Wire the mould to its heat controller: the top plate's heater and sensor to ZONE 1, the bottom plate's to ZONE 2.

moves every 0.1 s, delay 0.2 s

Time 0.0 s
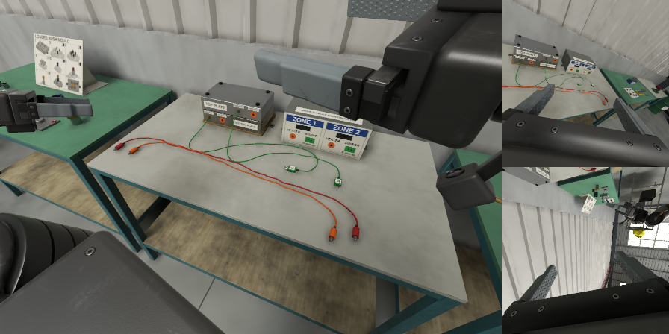C544 R513514304433507574429523433110e620522259 L420559354581529551558471424110e357577268 E534543

hold
B500500503
B500500510
B500500520
B500500531
L498500499 B500500540
B500500549
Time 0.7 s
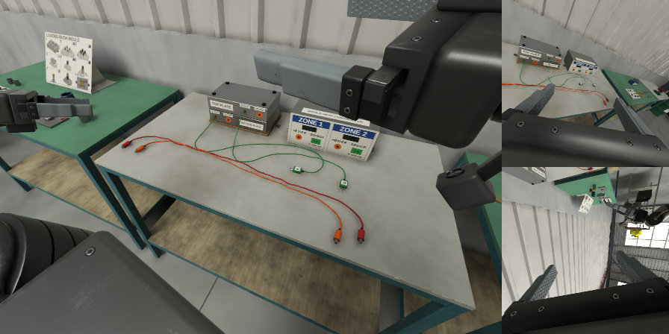C544 R513514304433507574429522433110e620522258 L420559354581529551558471424110e357577269 E534543

B500500557
R499500500 B500500564
B500500571
L499500499 B500500575
B500500578
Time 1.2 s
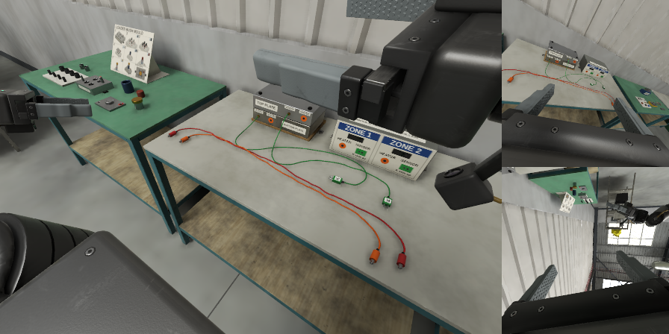C544 R512514305433507574429522433110e620522256 L419559354581529551558471424110e358577271 E534543

B500500582
B500500582
B500500583
B500500582
B500500579
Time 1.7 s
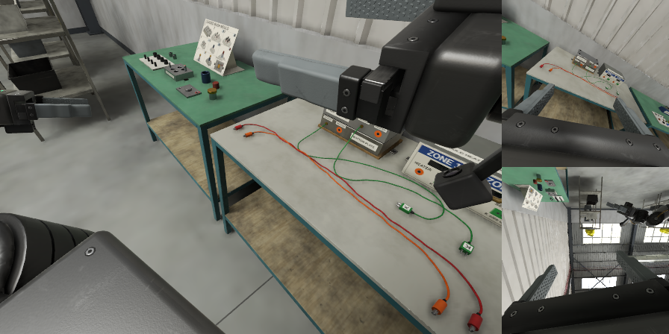C544 R512514305433507574429522433110e621522256 L419559354581529551558471424110e359577272 E534543

B500500574
B500500569
B500500563
B500500556
B500500548
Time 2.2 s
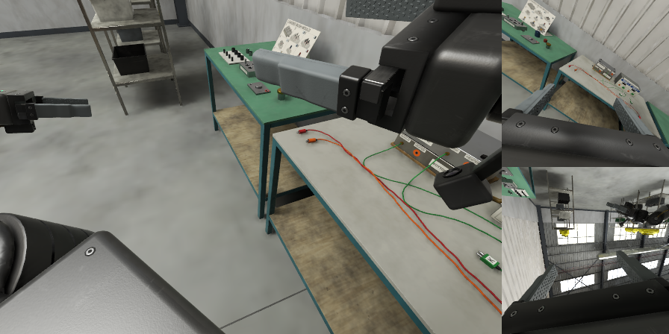C544 R512514305433507574429523433110e620522257 L419559354581529551558471424110e359577271 E534543

B500500540
R501500499 L501499501 B500500529
B500500520
L502500500 B500500510
R502500500 L502500500 B504500503
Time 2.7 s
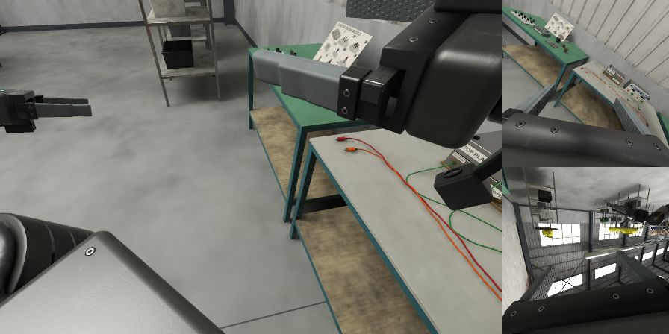C544 R512514304433507574429523433110e620522259 L419559354581529551558471424110e358577269 E534543

B513500499
R502500501 B526500499
B538500500
B548500500
B557500500
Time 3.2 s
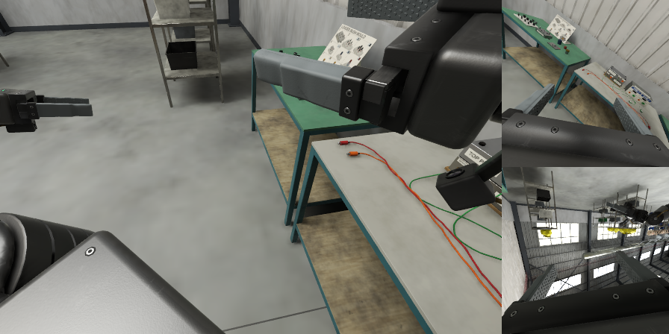C543 R513514304433507574429523433110e619522259 L420558355581529551558471424110e357578268 E534543

B563500500
B565500500
B566500500
B564500501
B560500501
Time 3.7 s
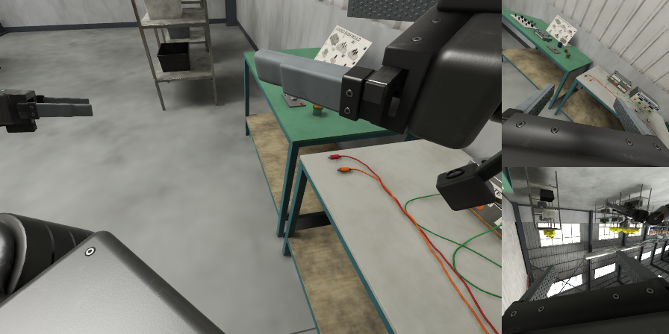C544 R513514304433507574429522433110e618522256 L420559354581529551558471424110e355577265 E534543

B554500500
B544500500
B535500500
B523500500
hold
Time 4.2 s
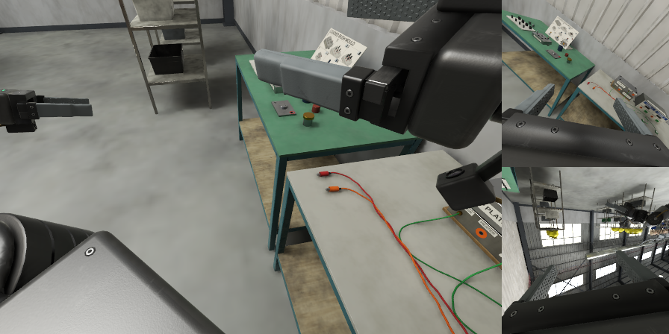C544 R513514304433507573429522433110e618522257 L420559354581529551558471424110e355577265 E534543

B501500495
B499500484
B500500470
L504500502 B500500458
R505501503 B500500448
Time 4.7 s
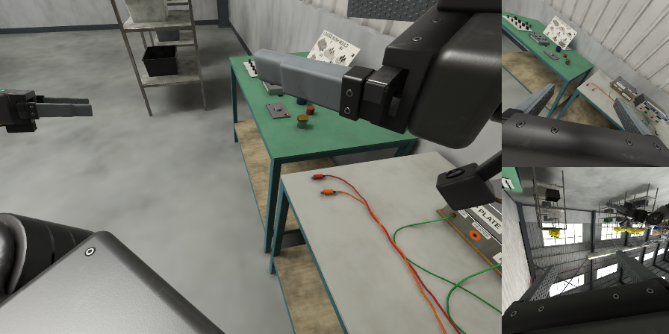C543 R513514304433507574429523433110e620522262 L420559354581529551558471424110e358577267 E534543

B500500439
B500500432
L500499498 B500500427
B500500423
R501500501 B500500420
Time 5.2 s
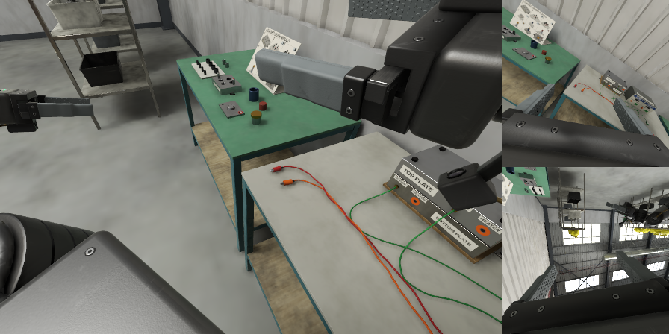C544 R513514304433507574429523433110e619522263 L420559354581529551558471424110e356577265 E534543

B500500422
B500500424
B500500429
B500500436
B500500447
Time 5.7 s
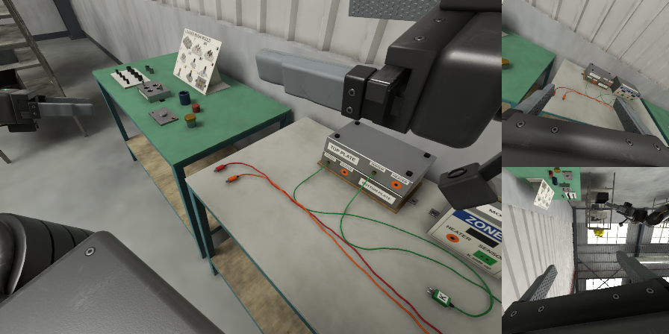C544 R513514304433507574429522433110e620522259 L420559355581529551558471424110e357577268 E534543

B500500457
B500500468
L498500499 B500500479
R499500500
R498500500 L498500499
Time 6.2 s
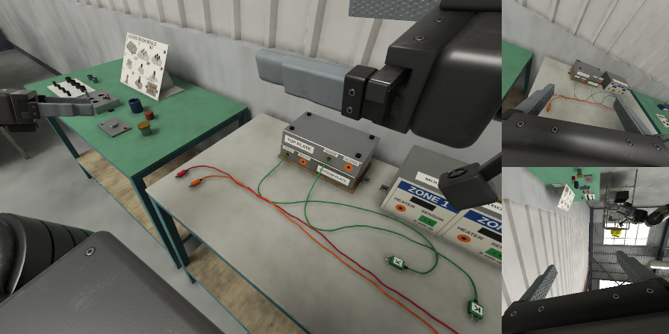C544 R513514304433507574429522433110e619522260 L420559355581529551558471424110e357577267 E534543

hold
hold
hold
hold
E497500
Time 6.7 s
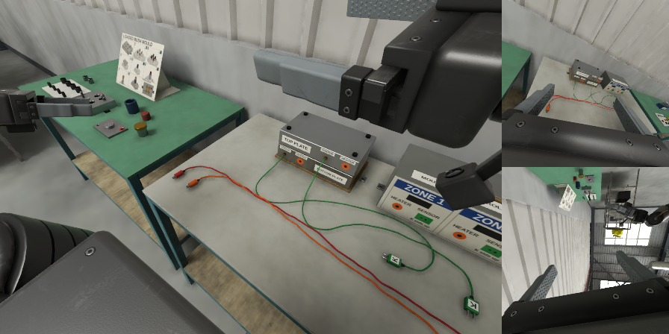C544 R513514304433507574429523433110e620522259 L420559354581529551558471424110e357577268 E534543

E479503
E449508
E417513
E398516
E399515
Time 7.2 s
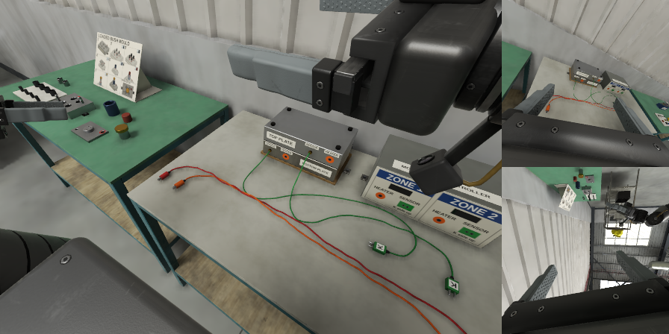C545 R504513305425507565437523425110e615522273 L406558344575529560566471431110e354577251 E528544

E422512
hold
hold
hold
hold
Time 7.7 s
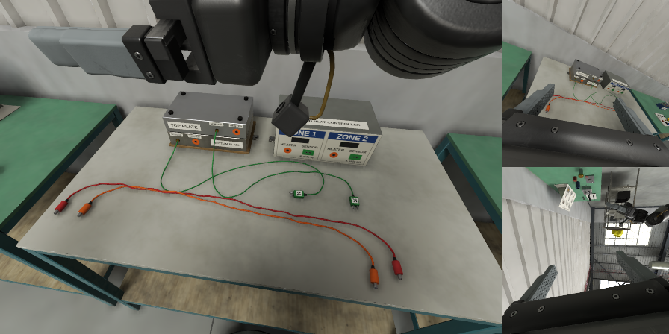C548 R472512301404507529474523406110e587520317 L367557296544529585589471464110e357576190 E504548

hold
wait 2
R505510504493500498460
R511522509485501496460
R518536516475503493460
R523546520466506490460
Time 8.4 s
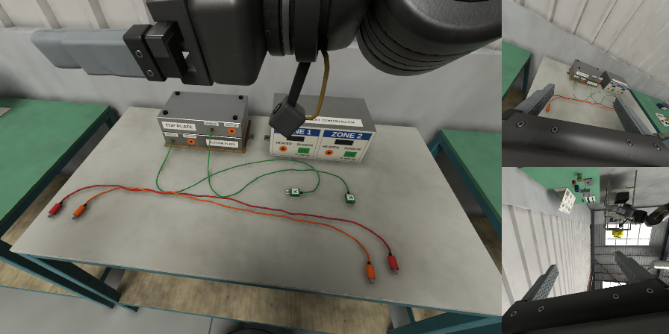C548 R473515302404511527475517405097e587521318 L366557294543529586589471465110e358576188 E503548

R526553523460509488461
R528557524459512488500
R529558524460514489500
R529557524462517489500
R530556525463520489500
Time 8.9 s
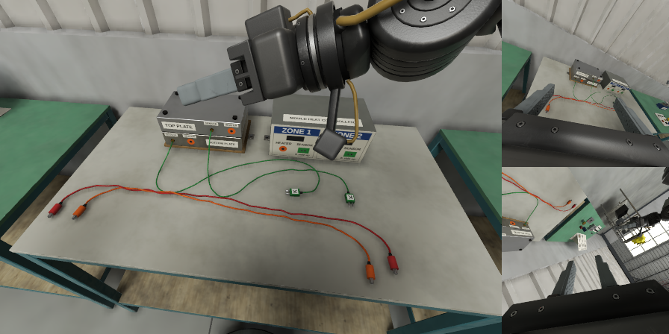C548 R485541313413544523459462417037e598529317 L366557294543529586589471465110e358576188 E503548

R530556524465522490500
R530556524466524490500
R529555524468525490500
R529555525470526491500e508514498
R530556525472528491500e510510497
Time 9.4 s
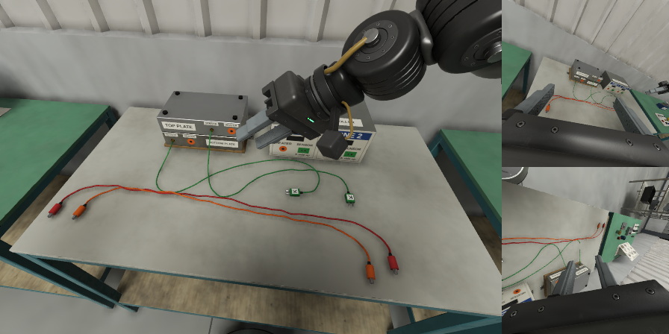C548 R502573327433573513426435483037e606542317 L366557294543529586589471465110e358576188 E503548

R530554525475530492500e507513498
R530554524476531492500e505513499
R529553524477531493500e504511499
R529553525478532494500e502516499
R529554525480532494500
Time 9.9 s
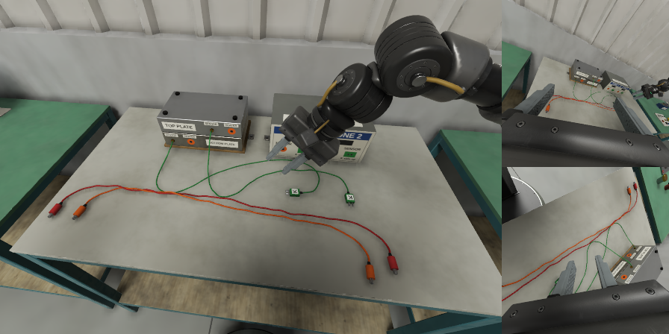C548 R516600339448585507426451546037e609548316 L366557294542529586589471465110e358576188 E503548

R529553525481533495500
R528552525482534495500
R527550524484534496500
R523545521486531497500
R520538518488528498500
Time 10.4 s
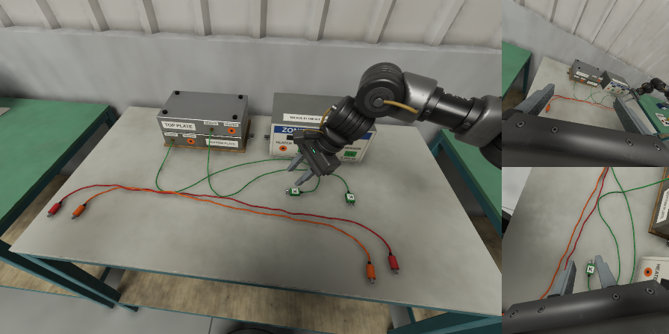C548 R531627352459591502467483593037e609559316 L366556294543529586589471465110e358575188 E503548

R514528513492520499500
R509518509496511499500
R505509505498505500500
hold
hold
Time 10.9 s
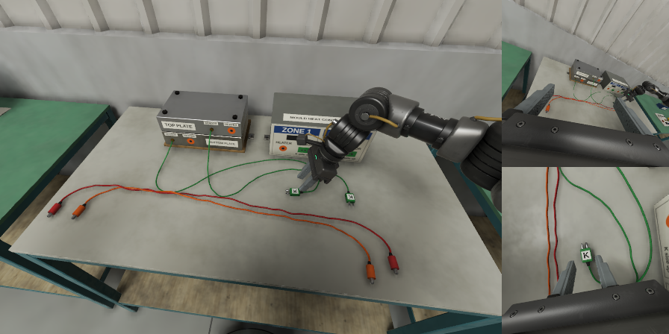C548 R539643359462593501503500600037e607570316 L366556294542529586589471465110e358575188 E503548

hold
hold
R497509500
R495518500501500499500
R495523500
R496521500
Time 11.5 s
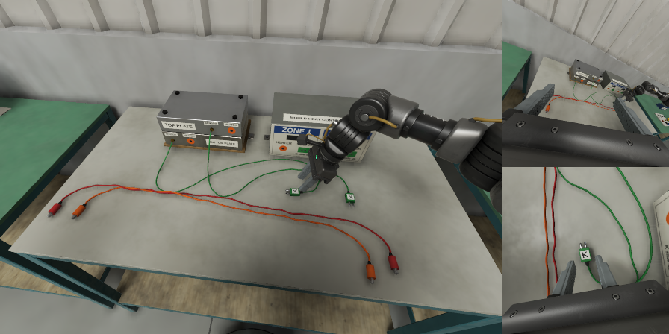C548 R539644359462592501504500600037e607571316 L366556294543529586589471465110e358575188 E503548

R497516499
R498510500
R499505500
R500502500
hold
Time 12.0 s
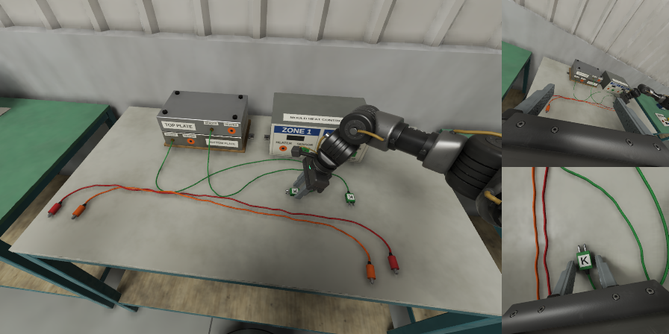C548 R537654359463593502504499600037e604576316 L366556294543529586589471465110e358575188 E503548

R500500500500500500463
hold
hold
hold
hold
hold
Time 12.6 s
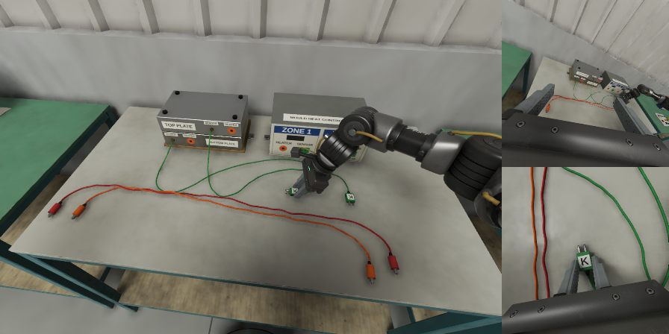C548 R537655359463593502504499600024e604577316 L366556294543529586589471465110e358575188 E503548

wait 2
R501492500500501500500e502491501
R502483500500503499500e504487501
R508474502501511495500
R515471503501521492500
R527473505501529491500e512479498
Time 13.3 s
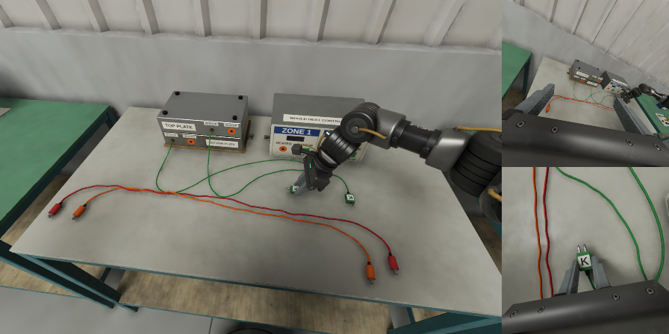C548 R537651359464593503508499600024e605574316 L366557294543529586589471465110e358575188 E503548

R538480506502534491500e515477496
R545490507503537493500e519476493
R546498507504538495500e519485491
R547502508505538498500e519495489
R547503508505538501500e520501487
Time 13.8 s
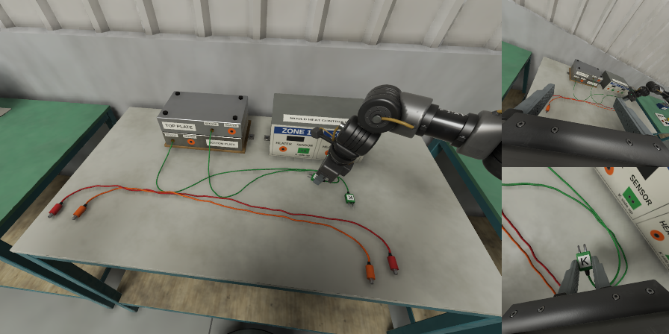C548 R555641363486597522560491579024e612564314 L366557294543529586589471465110e358576188 E503548

R546505511505538503500
R543506514505536505500
R539507521505535507500
R532507526504533508500
R522507528503525507500
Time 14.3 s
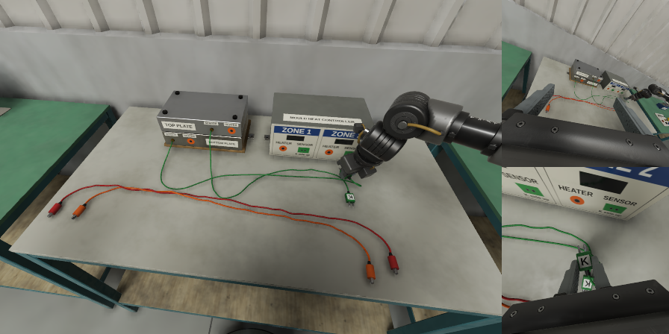C548 R579642369501594534597490523024e622564308 L366556294543529586589471465110e358575188 E503548

R513506528502517505500
R506505522501509502500
R502503515
R501501507501501500500
hold
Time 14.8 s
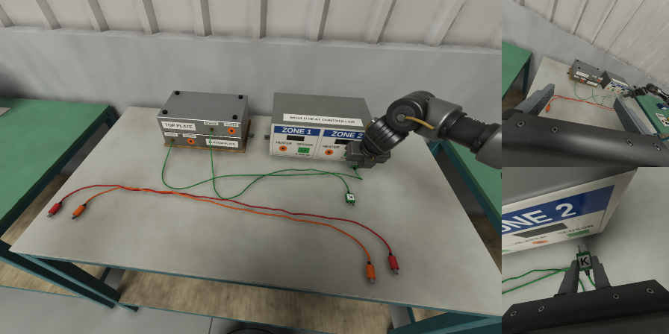C548 R587646382505593536599499488024e620568308 L366557294543529586589471466110e358575188 E503548

R500499500
hold
R499500501
R499500504
R499500507
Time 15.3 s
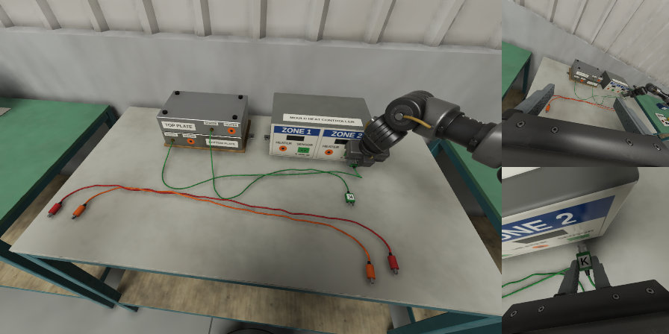C548 R587646383505593537599500488024e619568309 L366556294543529586589471465110e358575188 E503548

R500500509
R501500508
R502500508
R501499509
R501500511
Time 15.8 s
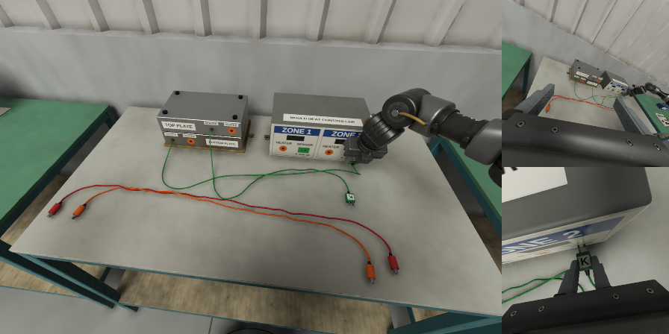C548 R587646387505593537599499488024e616568311 L366557294543529586589471465110e358575188 E503548

R502500514
R502500515
R502500518
R502500516
hold
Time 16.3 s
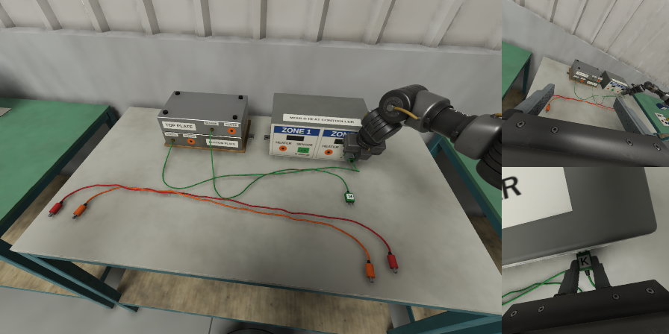C548 R588646391505594535599499488024e612568315 L366556294543529586589471465110e358575189 E503548

hold
R502500509e503496499
R501500504
R500500500
R499500498
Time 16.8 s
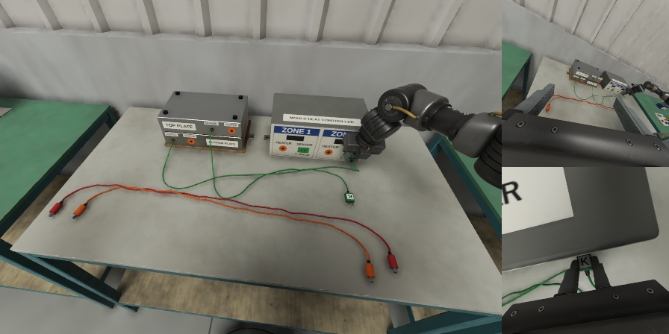C548 R588646391505594535599499488024e611567315 L366557294543529586589471465110e358576189 E503548

R499499497
hold
R499499497
L500500499
R500499497500500501513
R500499499
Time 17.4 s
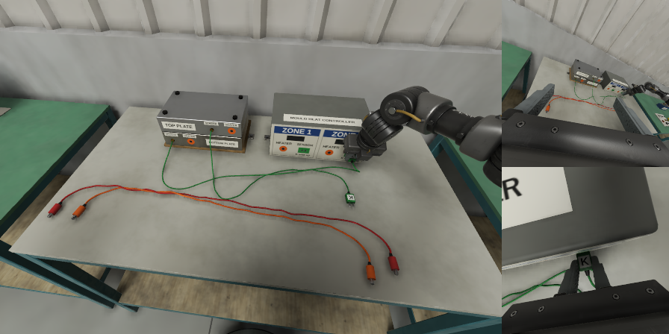C548 R588646389505593537599499488024e614567312 L366557294543529586589471465110e358575187 E503548

R500499500
R499499501 L499500498
hold
L500500501
hold
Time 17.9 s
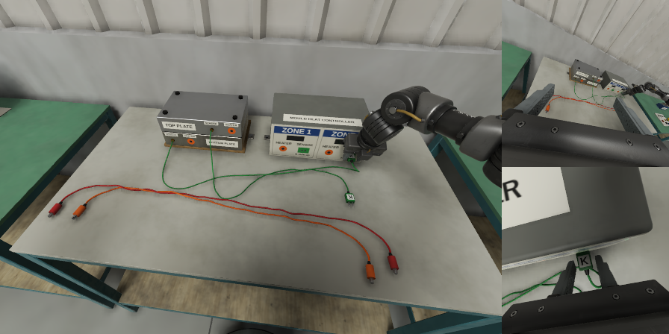C548 R588646390504593537599500488037e614567313 L366557294543529586589471465110e358576188 E503548

R500500500
hold
hold
hold
R500495495
R499488489
